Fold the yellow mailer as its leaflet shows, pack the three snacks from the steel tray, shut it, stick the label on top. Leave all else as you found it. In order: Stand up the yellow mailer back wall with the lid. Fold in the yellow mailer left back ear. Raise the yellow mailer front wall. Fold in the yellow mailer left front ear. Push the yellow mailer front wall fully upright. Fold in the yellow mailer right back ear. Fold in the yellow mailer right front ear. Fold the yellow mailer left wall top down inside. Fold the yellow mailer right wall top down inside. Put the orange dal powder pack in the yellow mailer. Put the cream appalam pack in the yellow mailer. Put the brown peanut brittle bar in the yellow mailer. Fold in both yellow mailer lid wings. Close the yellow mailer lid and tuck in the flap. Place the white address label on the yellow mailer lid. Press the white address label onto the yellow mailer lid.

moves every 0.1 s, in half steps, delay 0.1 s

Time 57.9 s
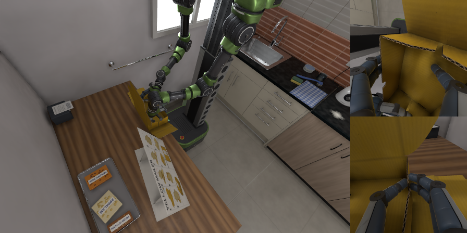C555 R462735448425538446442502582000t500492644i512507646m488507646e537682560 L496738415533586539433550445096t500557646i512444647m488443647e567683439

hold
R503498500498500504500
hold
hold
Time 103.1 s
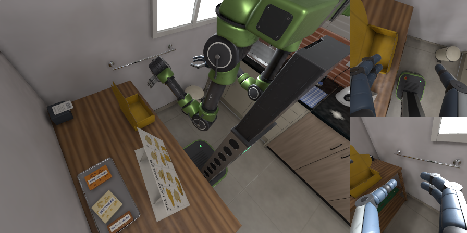C555 R552678497409531529531500595050t500466645i512533647m488533646e645663419 L491678440475592531570495571113t500566646i512435647m488436647e555664363

E631462
E635460
E623464
E595472
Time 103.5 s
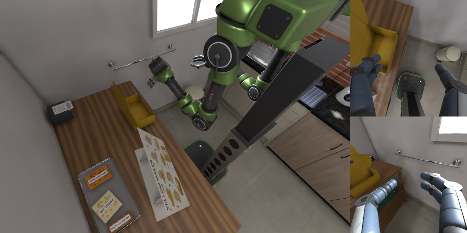C555 R552678497409531529531500595050t500466645i512533647m488533646e645663419 L491678440475592531570495571113t500566646i512435647m488436647e555664363

E558483
hold
hold
hold
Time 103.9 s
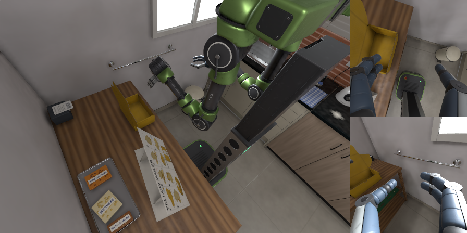C555 R552678497409531529531500595050t500466645i512533647m488533646e645663419 L491678440475592531570495571113t500566646i512435647m488436647e555664363

hold
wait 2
L480494451499490504500
L459488403498482508500
L443484365496474509500
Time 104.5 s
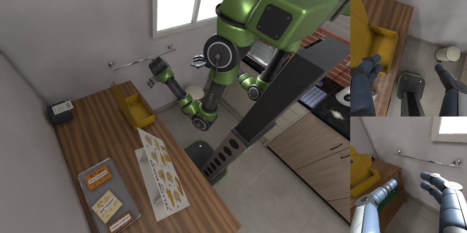C555 R552678497409531529531500595050t500466645i512533647m488533646e645663419 L490677439474592531569495572113t500566646i512435647m488436647e555664363

L441484355496470511500
L441488355494468511500
L441490355493468513500
L440494357493468513500
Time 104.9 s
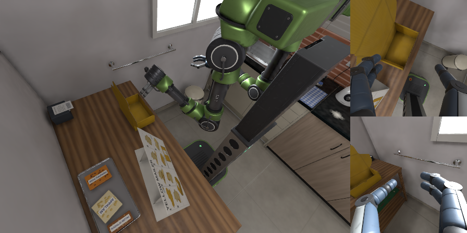C555 R553678496409531529531500595050t500466645i512533647m488533646e645663419 L480675416464590524557500582113t500566646i512435647m488436647e562663362

L441498355494466511500
L439506354494464509500
L439514354492464507500
L436522358493464503500
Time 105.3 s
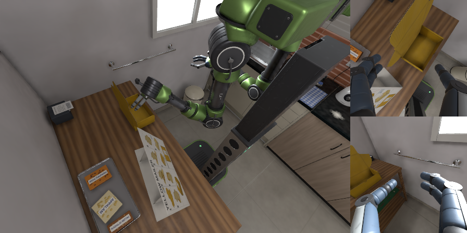C555 R552678497409531529531500595050t500466645i512533647m488533646e645663419 L469674391455588514540505591113t500566646i512435647m488436647e564663367

L434530359496464499500
L430540365499464494500
L428552368501464488500
L424560374504466482500
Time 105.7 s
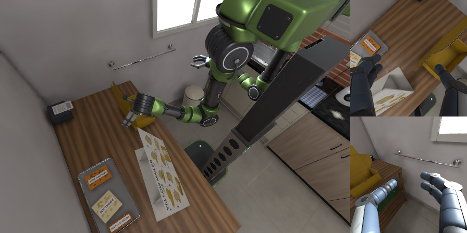C555 R552678497409531529531500595050t500466645i512533647m488533646e645663419 L458679368454588504520507598113t500566646i512435647m488436647e556664369

L424568378505466477500
L420574383508466473500
L422580387508466471500
L420586393508466471500
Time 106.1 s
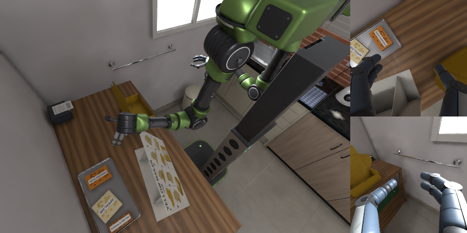C555 R552678497409531529531500595050t500466645i512533647m488533646e645663419 L445691347465594499502502600113t500566646i512435647m488436647e540663363

L423592398508466471500
L427600403508466471500
L430606407508464473500
L437610419507462477500
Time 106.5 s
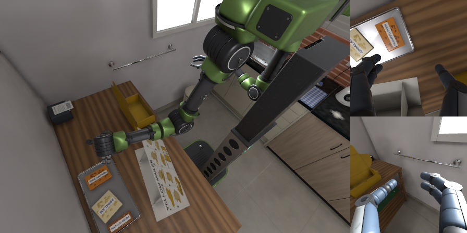C555 R552678496409531529531500595050t500466645i512533647m488533646e645663419 L432707329483598499482498598113t500566646i512435647m488436647e521658352

L445610429504462480500
L466582450501470486500
L483544474
hold
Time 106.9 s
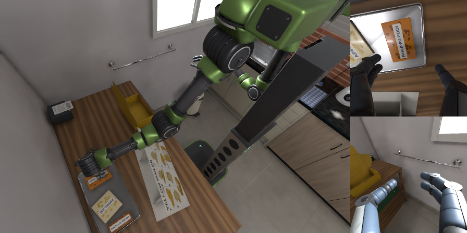C555 R552678496409531529531500595050t500466645i512533647m488533646e645663419 L422725316496600501461498592113t500566646i512435647m488436647e504648341

L502500500
L502498500500500502500
hold
hold
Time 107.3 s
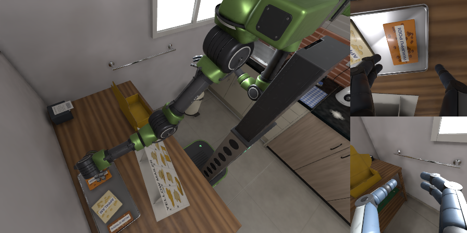C555 R552678497409531529531500595050t500466645i512533647m488533646e645663419 L422727315497600500459499591113t500566646i512435647m488436647e503647340

L499520487500492500500
L494544478498484500500
L495564476498476502500
L496568481495474505500
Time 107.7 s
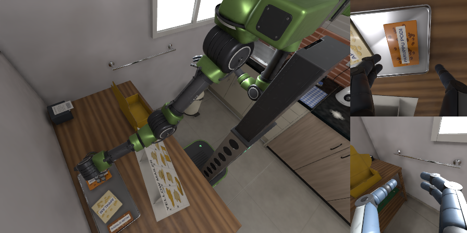C555 R552678496409531529531500595050t500466645i512533647m488533646e645663419 L421730314497600500455499590113t500566646i512435647m488436647e501645339

L499558487495476505500
L502544492495482505500
L501534496497484505500
L504530499497488505500
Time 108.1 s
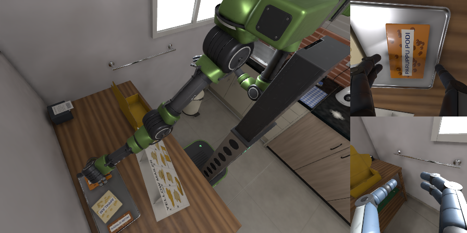C555 R552678496409531529531500595050t500466645i512533647m488533646e645663419 L420741311495600497443500582113t500566646i512435647m488436647e497642336

L503520496
L504510499498496502500
Lt500498501
Lt500496501
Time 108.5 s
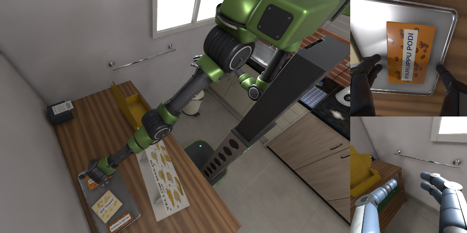C555 R553678497409531529531500595050t500466645i512533647m488533646e645663419 L420744310492600496439498579115t500568645i512435647m488436647e496640335

hold
Lt500493501i500504500m500503500
Lt500493501i500505500m500504500
Lt500492501i500505500
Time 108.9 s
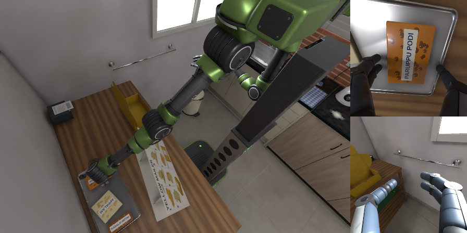C555 R553678496409531529531500595050t500466645i512533647m488533646e645663419 L420744311492600496439498579115t500568645i512436647m488436647e496641335

Lt500492501i500505500m500505500
Lt500491501i500505500m500505500
Li500505500m500506500
L504506499t500490501i500505500m500506500
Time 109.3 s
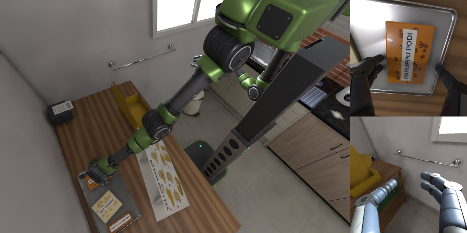C555 R552678497409531529531500595050t500466645i512533647m488533646e645663419 L420744311492600496439498579108t500566644i512442646m488439646e496641335

Lt500490502i500505500m500506500
Lt500490501i500506500m500506500
Lt500493501i500506500m500507501
Lt500494500i500506500m500508501
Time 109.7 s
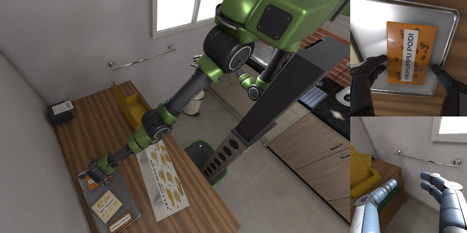C555 R552678496409531529531500595050t500466645i512533647m488533646e645663419 L420745310494600495439500579093t500556645i512448646m488443645e496640335

Lt500494500i500506500
Lt500494500i500506500m500508501
Lt500499500i500501500
hold
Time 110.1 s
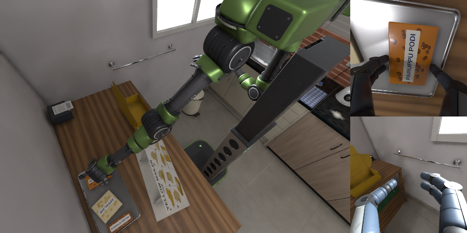C555 R552678496409531529531500595050t500466645i512533647m488533646e645663419 L420745310494600494439501579086t500552645i512452646m488445646e496640335

Lm500508501
Lm500503501
Lt500494500i500504500m500506501
Lt500489500i500507500m500509501
Lt500486500i500510500m500512501
L503500503i500511500m500513501
L504486503504502499500t500488500i500514500m500513501
L503466507507502495500t500488500i500516499m500510501
L502424511510504492500m500507501
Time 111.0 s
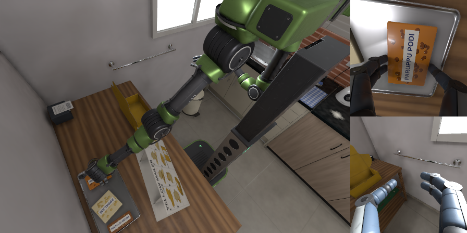C555 R552678496409531529531500595050t500466645i512533647m488533646e645663419 L420744310494600495439501579080t500548645i512451646m488451646e496641336

L505384517511506488500
L514360532509506488500
L524354542
L532360554501500494500
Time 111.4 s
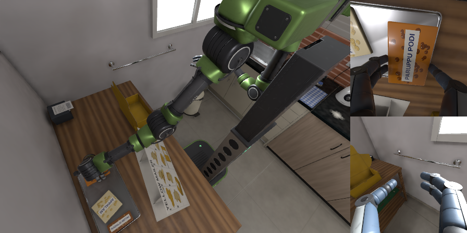C555 R552678496409531529531500595050t500466645i512533647m488533646e645663419 L420729313500600500441500581080t500549645i512452646m488451647e502647340

L538364561496500497500
L545370569496500499500
L550376574494500501500
L557382578494500501500
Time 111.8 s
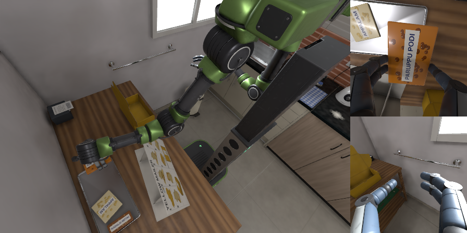C555 R552678497409531529531500595050t500466645i512533647m488533646e645663419 L425705323501600499441502581080t500549645i512452646m488451647e512654348

L564386583492500500500
L572394587492500500500
L577402592491498502500
L584416595491498502500
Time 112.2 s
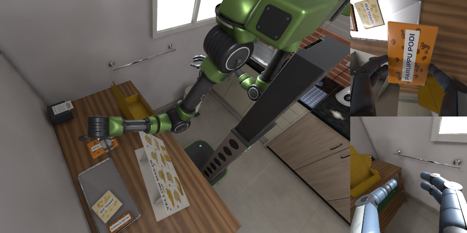C555 R552678496409531529531500595050t500466645i512533647m488533646e645663419 L435686336500600494441505581080t500549645i512452646m488451647e521659355

L591426599492500500500
L599442601492500498500
L605456602494500499500
L609474605495500497500
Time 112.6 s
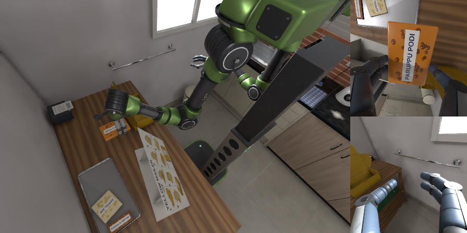C555 R552678497409531529531500595050t500466645i512533647m488533646e645663419 L450673353499599489441509580080t500549645i512452646m488451647e531662362

L609490605496502497500
L606508606497502493500
L602524605499502494500
L590546607502502492500
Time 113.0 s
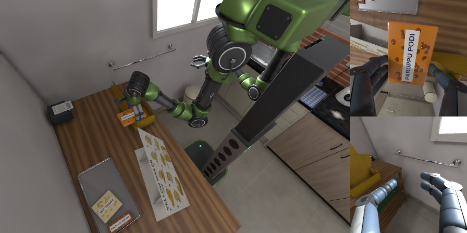C555 R552678497409531529531500595050t500466645i512533647m488533646e645663419 L468670371500599485441512580080t500549645i512452646m488451647e547664367

L571564607504500493500
L539582606505500495500
L511594604507500497500
L479602600508502502500
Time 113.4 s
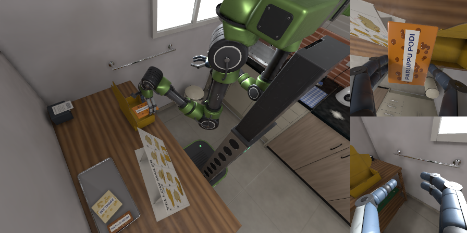C555 R553678497409531529531500595050t500466645i512533647m488533646e645663419 L480680389505599486442514580080t500549645i512452646m488451647e561663364

L458606593509502506500
L438604589510500510500
L432598582510500512500
L438584571508500512500
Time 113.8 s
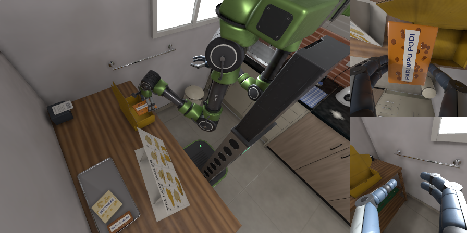C555 R552678497409531529531500595050t500466645i512533647m488533646e645663419 L475698406503599489442510581080t500549645i512452646m488451647e559663363

L447568556506500509500
L454556545506500509500
L457552540504500509500
L457550540504500509500
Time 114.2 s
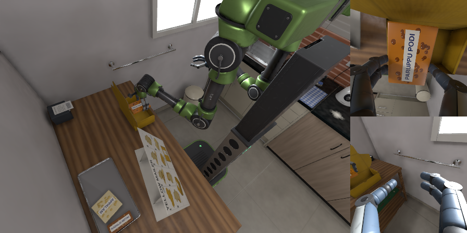C555 R552678497409531529531500595050t500466645i512533647m488533646e645663419 L465711417498600493442505581080t500549645i512452646m488451647e552664366

L459548538505500507500
L472532527
hold
L498502502
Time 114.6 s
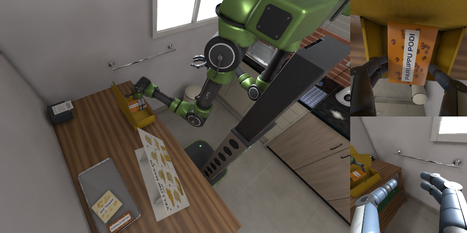C555 R552678497409531529531500595050t500466645i512533647m488533646e645663419 L458719423494600495442501581080t500549645i512452646m488451647e546664369

L502498498
hold
L502502498
L502524500
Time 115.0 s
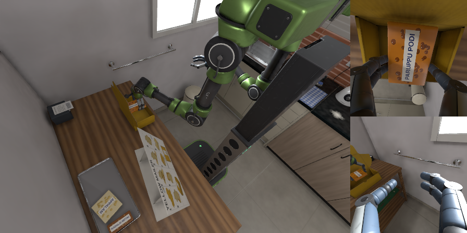C555 R552678497409531529531500595050t500466645i512533647m488533646e645663419 L457720424493600495442500581080t500549645i512452646m488451647e546664369

L500550500
L500570500500498502500
L500576498
L502576498
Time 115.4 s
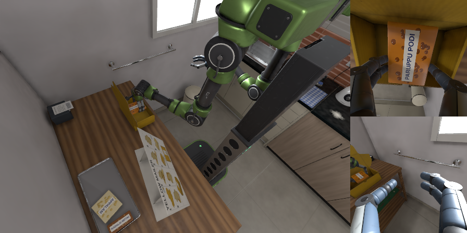C555 R552678497409531529531500595050t500466645i512533647m488533646e645663419 L457727424494600495441500581080t500549645i512452646m488451647e546664369

L502572500
L502560500
L500544498
L500532498
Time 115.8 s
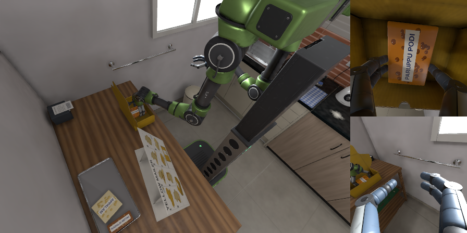C555 R552678497409531529531500595050t500466645i512533647m488533646e645663419 L457739424493600495441500581080t500549645i512452646m488451647e544664370

L501526496
L502516498
hold
hold
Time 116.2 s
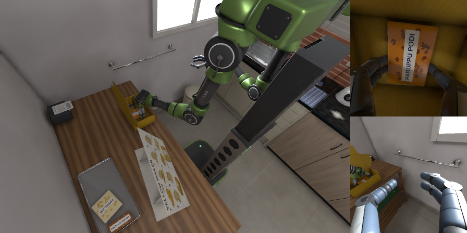C555 R552678497409531529531500595050t500466645i512533647m488533646e645663419 L457744424493600495441500581080t500549645i512452646m488451647e543664371

hold
L500498500
hold
hold
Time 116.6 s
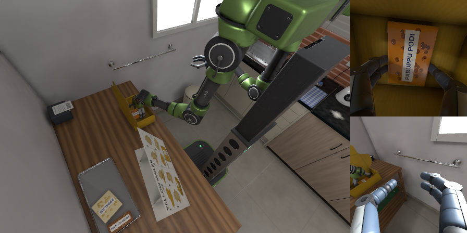C555 R552678497409531529531500595050t500466645i512533647m488533646e645663419 L457744424493600495441500581080t500549645i512452646m488451647e543664371

hold
L502500498t500489500i500513500m500505500
Lt500495500i500505500m500502500
L502502498t500501500i500499500m500499500
Lt500502500i500498500m500498500
Lt500503500i500497500m500496500
